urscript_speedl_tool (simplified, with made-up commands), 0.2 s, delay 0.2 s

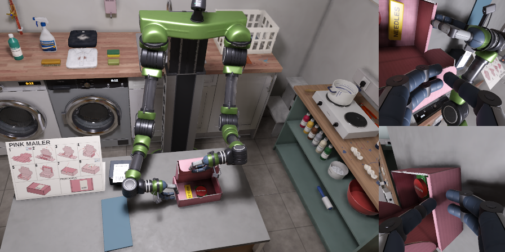R 45 1286 806, 73 66 14, -65 75 -14, 14, tips 0 -16 146, 12 14 147, -12 15 146. L 126 1141 861, -71 70 7, -67 -64 -37, 0, tips 0 11 145, 12 -8 146, -12 -4 145. Base. Camera 1354, 7 70 71, 100 -9 0

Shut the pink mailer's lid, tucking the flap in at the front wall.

right: speedl(in_tool([-0.002, 0.000, -0.001, 0.00, 0.00, 0.00]), a=5)
right: rq_move(254)
right: set_thumb([0.000, 0.000, 0.000])
right: set_index([0.000, 0.000, 0.000])
right: set_middle([0.000, 0.000, 0.000])
left: speedl(in_tool([-0.017, 0.024, -0.004, -0.05, 0.44, 0.62]), a=5)
left: rq_move(156)
left: set_thumb([0.000, -0.007, -0.001])
left: set_index([0.000, 0.006, -0.002])
left: set_middle([0.000, -0.035, -0.004])
set_base([0.000, 0.000, 0.00])
